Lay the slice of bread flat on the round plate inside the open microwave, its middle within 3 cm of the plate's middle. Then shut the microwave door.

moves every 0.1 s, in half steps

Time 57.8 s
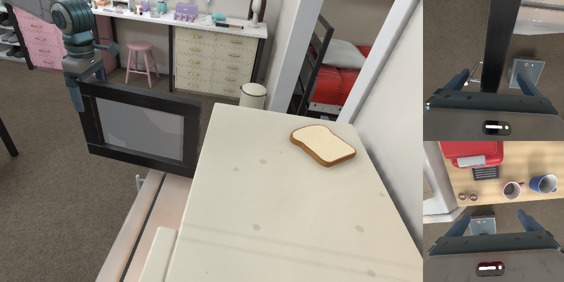C538 R471599204500600500483500401110e388578218 L430597411500600500484500401110e348528449

R497498499 L495496499
L505480497498496497500
L521454492493488492500
L542422488488478488500
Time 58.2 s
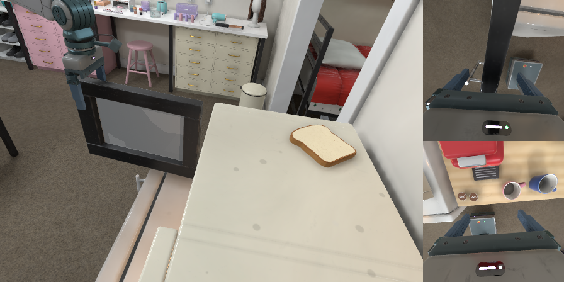C538 R471599204500600500483500401110e388578218 L432594410502600498487498401110e349527449

L557396482483470484500
L573386477480464482500
L583388471479462480460
L598402464476460480460
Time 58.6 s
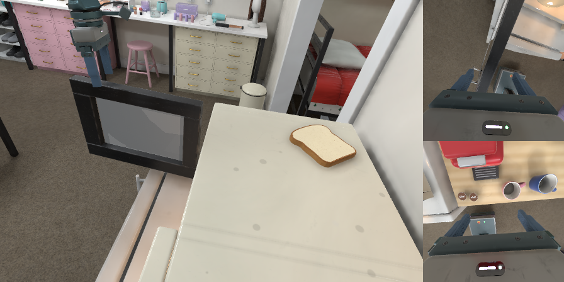C538 R471599204500600500484500401110e388578218 L444577407513599489506488401078e352533447

L608420455476460480460
L619440446476460480460
L625454440478460479460
L629462435478460479460
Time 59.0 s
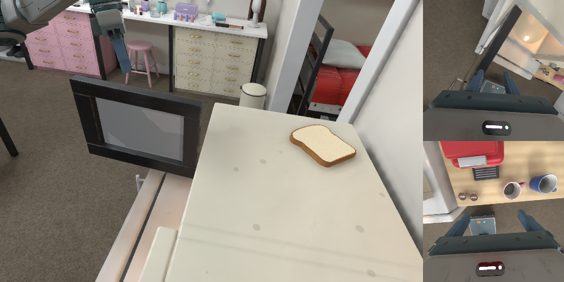C538 R472599204500600500484500401110e388578218 L463567399527594480525473407034e369556434

L629466435478458479461
L630466437478458479500
L630468437477458477500
L631468439477458477500
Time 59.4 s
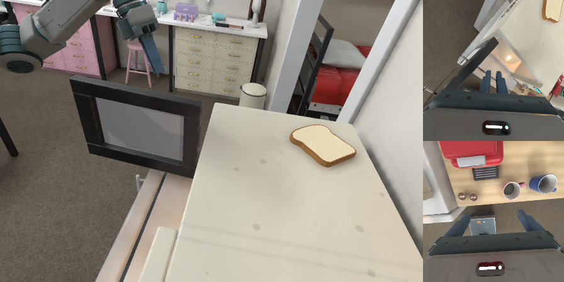C538 R471599204500600500484500401110e388578218 L484562390542588476541458419002e386566416

L631468439477458477500
L632466440477458477500
L631466442478458479500
L631466442478458479500
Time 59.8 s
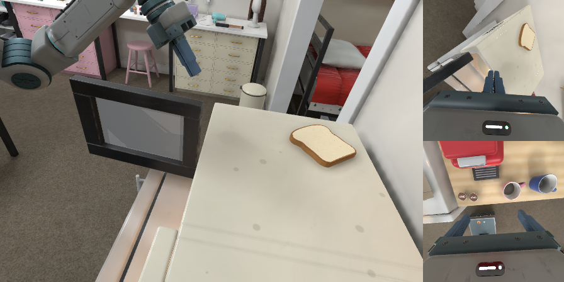C538 R471599204500600500484500401110e388578218 L506558381557579477552443436002e400568399

L629466443478458479500
L629466443477458477500
L629466443477458477500
L629468443477458477500
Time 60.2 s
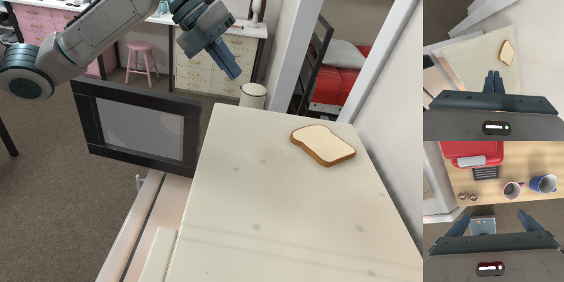C538 R471599204500600500484500401110e388578218 L527553372570569481557430457002e411565383

L627466444479458477500
L627466444479458477500
L628466445479458477500
L624466446478460479500
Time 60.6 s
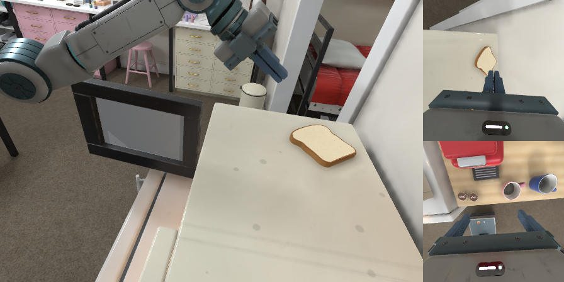C538 R471599204500600500484500401110e388578218 L548548364580559491556420480002e420557368

L620468448478460479500
L603472454481466481500
L580476463485472483500
L550482474491482489500
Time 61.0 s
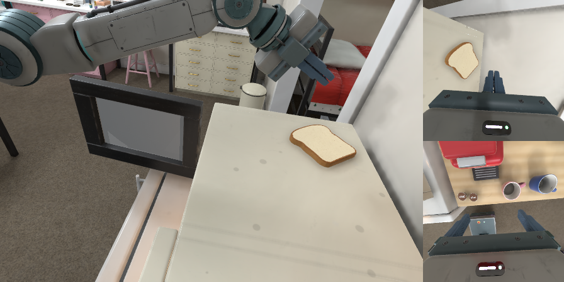C538 R471599204500600500484500401110e388578218 L565544357586550500550414498002e428541356

hold
L506494494498496497500
hold
R497496499
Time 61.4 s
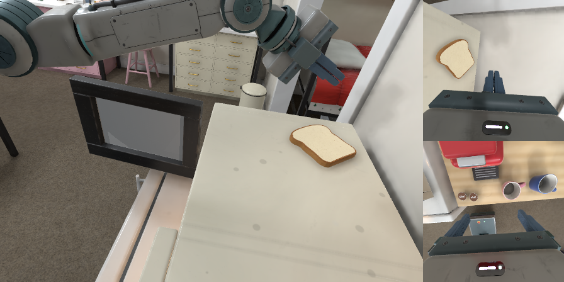C538 R471599204500600500484500401110e388578218 L567544356587549502549413501002e430536353

hold
hold
hold
L492496498
L489494497
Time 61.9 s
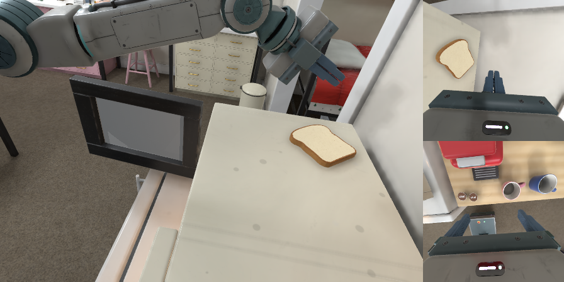C538 R471599204500600500484500401110e388578218 L567544356587549502549413501002e430536353

hold
L490494499
L493494500
hold
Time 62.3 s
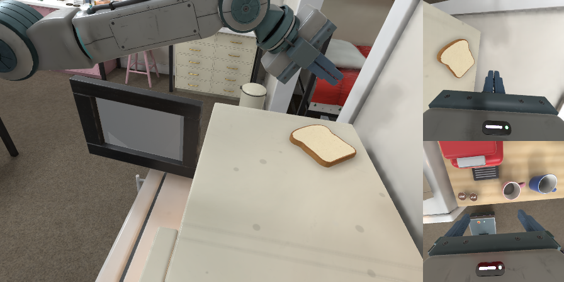C538 R471599204500600500484500401110e388578218 L566543356587549502548413501002e429537353

hold
R497498499
R497506499e504504500 L496504500e502496496
R497520499e504518500 L496518500e502512496
R497540499e503538498 L495538499e502530496
R497558499e502550499 L496556498e502546496
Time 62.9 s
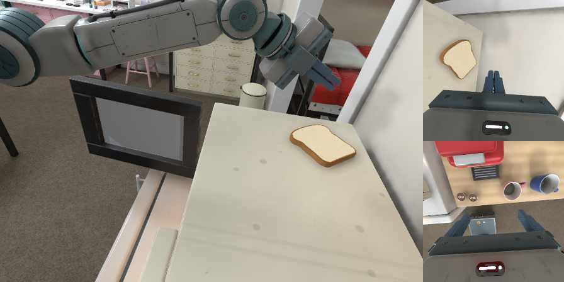C538 R471603204500600500484500401110e388581218 L566547356587548502548413501002e429540353

R497568499e500558500 L497568499e501552497
R497568499e500558500 L497566499e501554497
R497562499e502556499 L496560500e501552497
R497558499e504554500 L493556500e502550496
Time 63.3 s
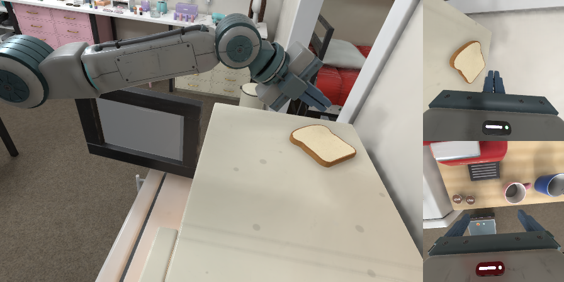C538 R471614204500600500484500401110e388591218 L567558356587548502548413501002e429550353

R497554499e504552500 L493554500e502548496
R497552499e504552500 L495552499e502546496
R497544499e506550499 L496544500e505542497
R497530499e506538499 L497530499e505528497
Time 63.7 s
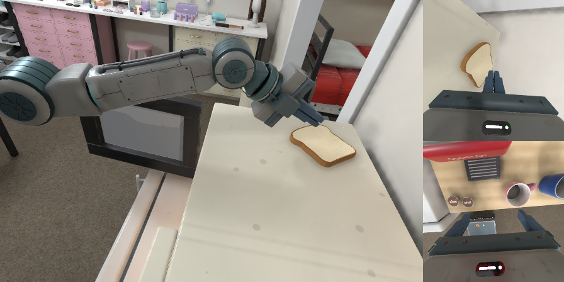C538 R471623204500600500484500401110e388600218 L566567356587549502549413501002e429559353

hold
L495500499
hold
hold
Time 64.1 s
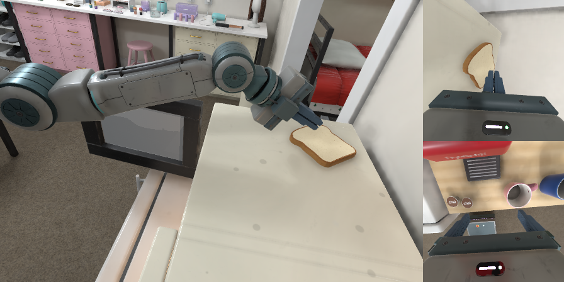C538 R471624204500600500484500401110e388603218 L566568356587548502548413501002e429562353

hold
hold
L509518499
L518534499500498500500
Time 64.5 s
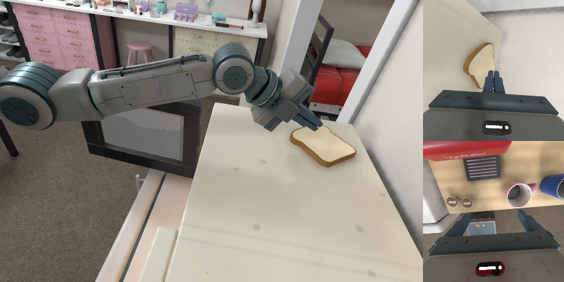C538 R471624204500600500484500401110e388603218 L567570356587549502549413501002e429562353

L518544499
L510542497
L501532497
L495522499
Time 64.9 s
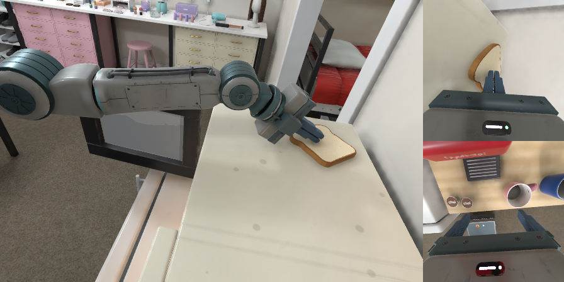C538 R471624204500600500484500401110e388603218 L570577355587549503549413502002e431555352

L485512498500498500500
L468506498501496502500
L443502495500490504500
L420500495500484507500
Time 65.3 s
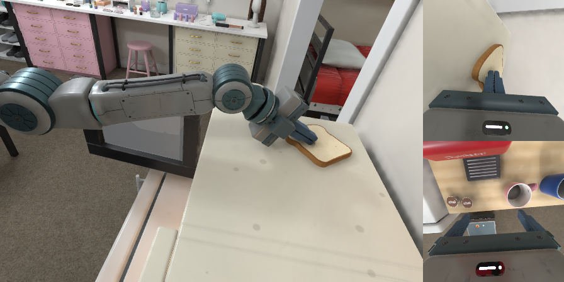C538 R471624204500600500484500401110e388603218 L566578355587550505549413503001e429564352

L397500492498478508500
L385500493497476511500
L378500492497474511500
L376500493496474512500
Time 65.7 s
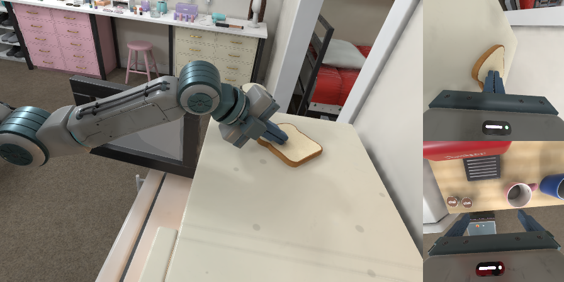C538 R471624204500600500484500401110e388603218 L548578354583554515553416510001e421584351

L376500493497474511500
L378500492496474512500
L378500492497474511500
L378500492498474513500
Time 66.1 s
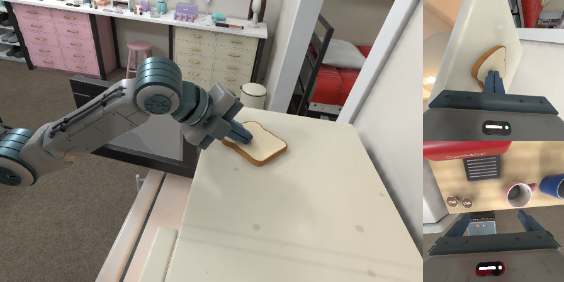C538 R471624204500600500484500401110e388603218 L529578353577559525556419520001e414596348

L385500493497474511500
L395500493497476511500
L420498495498482508500
L444496497498488508540
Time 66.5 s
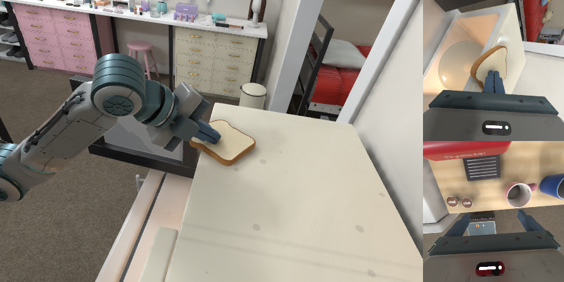C538 R471624204500600500484500401110e388603218 L514578352570563533557422527001e409603344

L467476499499494503540
L479456501500500500540
R498498501 L480454505501514495535
L470464509503526489500
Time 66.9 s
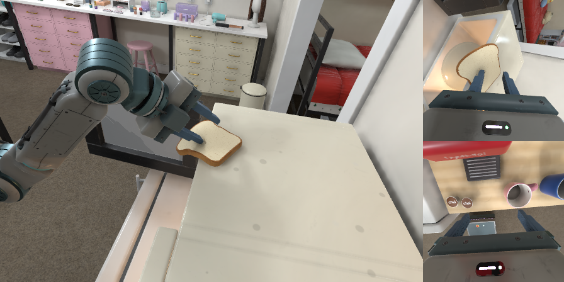C538 R471624204500600500484500401110e388603218 L510573352571563532557422526041e409603344

L462480514503536482500
L456486515504542479500
L456490515504544476500
L454490514505544478500
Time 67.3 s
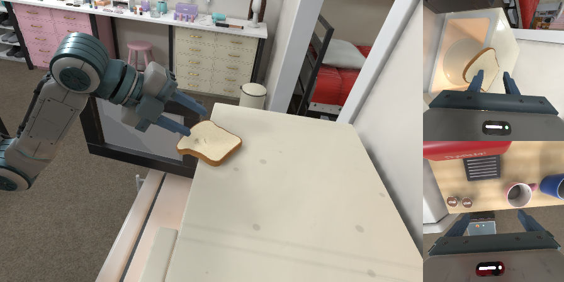C538 R471624204500600500484500401110e388603218 L504571354583553516552415512044e403610356

L455492511505544478500
L454492509504542479500
L458492507503538482500
L464494506502532485500
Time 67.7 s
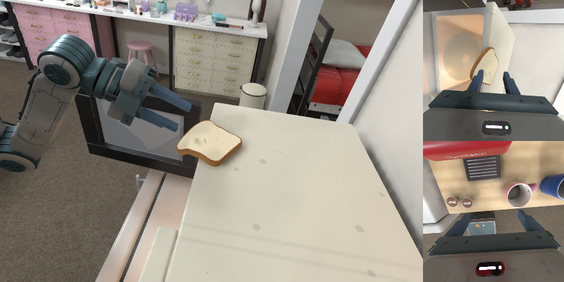C538 R471624204500600500483500401110e388603218 L497570356590543498543410499044e393615374

L474494504
L487496501500512496500
hold
hold
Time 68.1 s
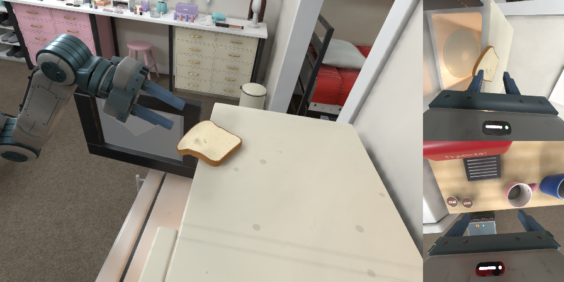C538 R471624204500600500484500401110e388603218 L495570356591541491541409496044e389615383

hold
hold
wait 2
L500496500
hold
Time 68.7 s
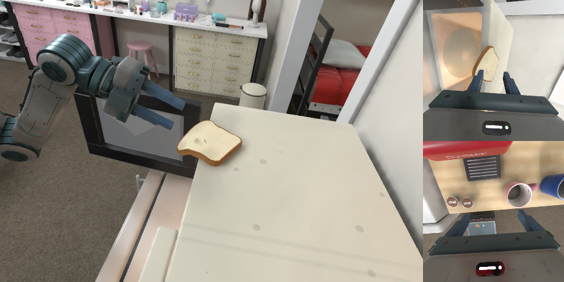C538 R471624204500600500484500401110e388603218 L496570356591541491541409496044e389614383

hold
hold
hold
L492514502499508494522
L487532506498516489500
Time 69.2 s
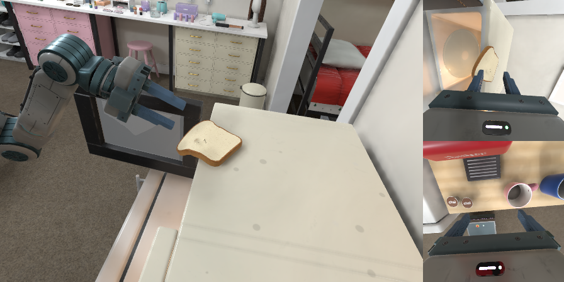C538 R471624204500600500484500401110e388603218 L496570356591540490540408496044e389614384

L482554509497526483500
L478562511496532479500
L490560506496532479500
L506550499496528482500
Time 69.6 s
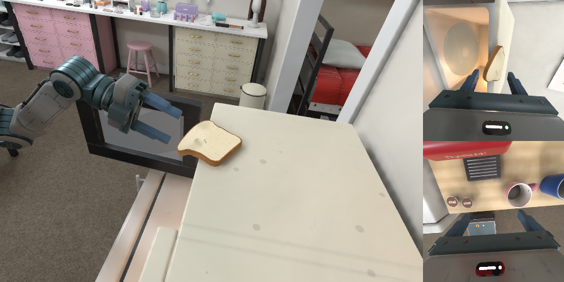C538 R471624204500600500483500401110e388603218 L493580358592531476530405492066e375616398

L530532488
L550516481
L557500475
L555488476500502500478
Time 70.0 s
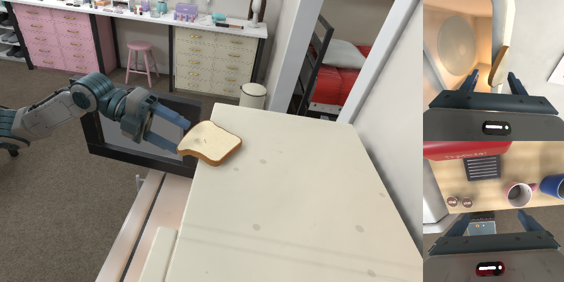C538 R471624204500600500484500401110e388603218 L500584356591526468524403491066e376617395

L542482481
L530478488500500500460
L518482491499500498460
L509488495500500500460
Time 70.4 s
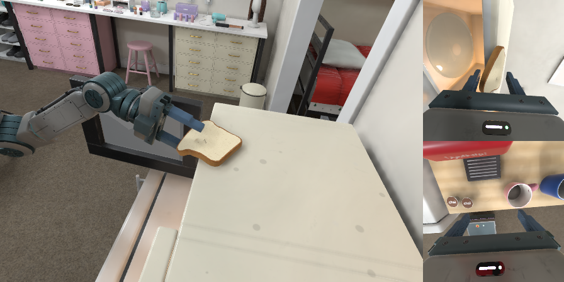C538 R471624204500600500484500401110e388603218 L506582354591526468525403491048e382617389

L502494496502500499461
L499496498
hold
hold
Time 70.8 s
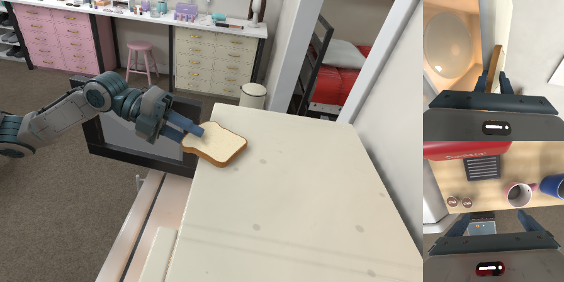C538 R471624204500600500483500401110e388603218 L507581353591526468524403491026e383616388

hold
hold
hold
hold
L488482503497500499500
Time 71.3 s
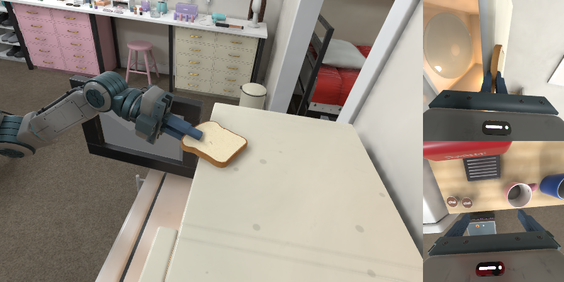C538 R471624204500600500483500401110e388603218 L507581353591526468524403491008e383616388

L474468507
L448462518496500498500
L426470524
L413504530
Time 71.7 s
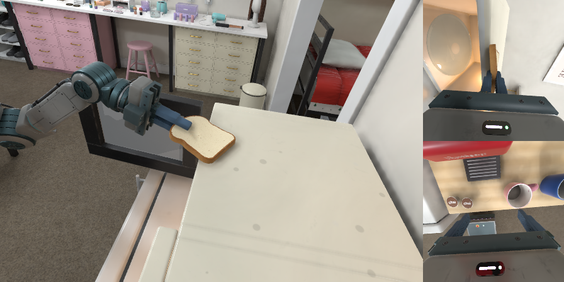C538 R471624204500600500484500401110e388603218 L499577356591525468523403492008e380615395

L414540529
L438580521
L467606511
L489624505
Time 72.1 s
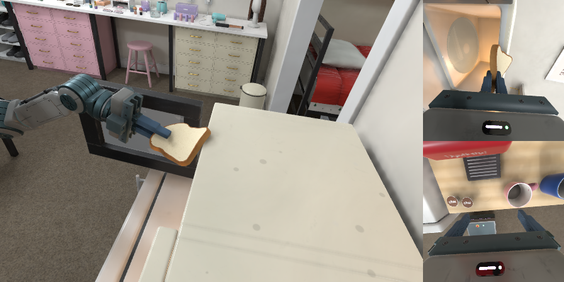C538 R471624204500600500483500401110e388603218 L490589360591524468523403492008e365616406

L497630502
L498624501
L497586502
L496546500
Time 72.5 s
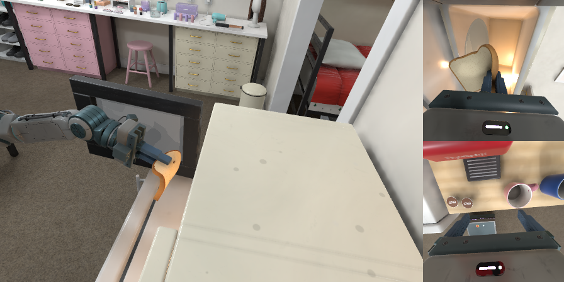C538 R471624204500600500484500401110e388603218 L490608360591524468523403492008e357622402

hold
hold
hold
hold
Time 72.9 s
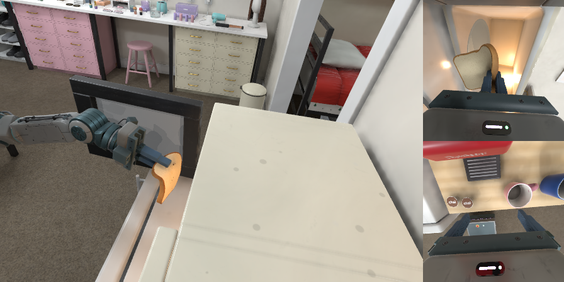C538 R471624204500600500484500401110e388603218 L490609360591524468523403492008e356622401

hold
hold
hold
hold
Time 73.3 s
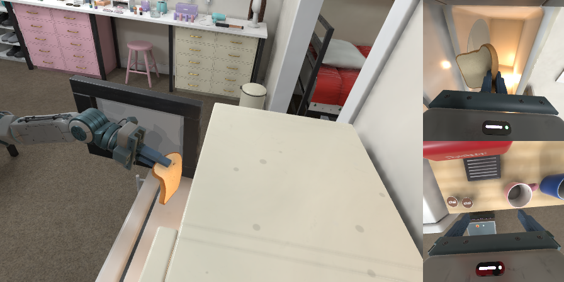C538 R471624204500600500484500401110e388603218 L490609360591524468523403492008e356622401

hold
hold
hold
L497528499
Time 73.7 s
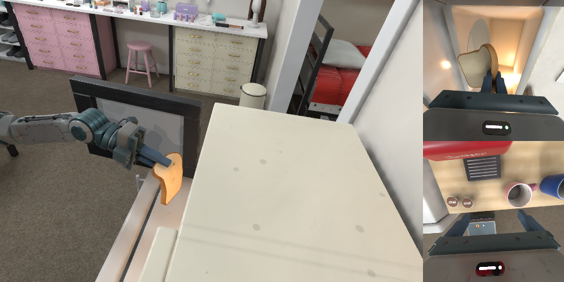C538 R471624204500600500484500401110e388603218 L490609360591524468523403492008e356622401

L497554502502500499500
L497558502
hold
hold
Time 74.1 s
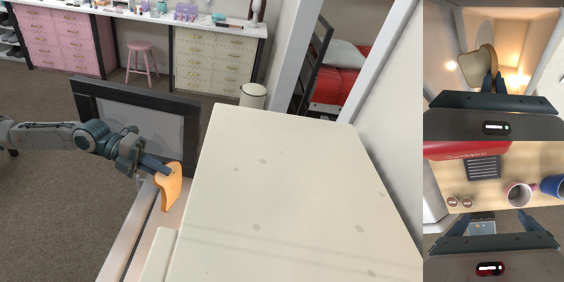C538 R471624204500600500484500401110e388603218 L490617361591524468523403492008e354624399

hold
hold
hold
hold
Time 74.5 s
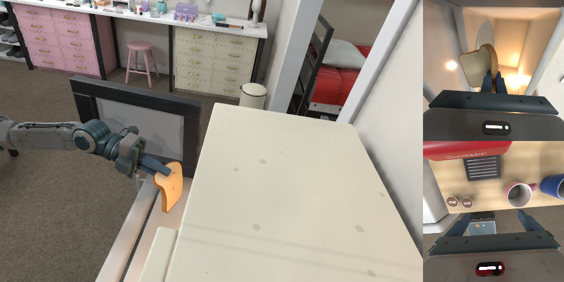C538 R471624204500600500484500401110e388603218 L490617361591524468523403492008e354624399

hold
hold
L498494497
hold
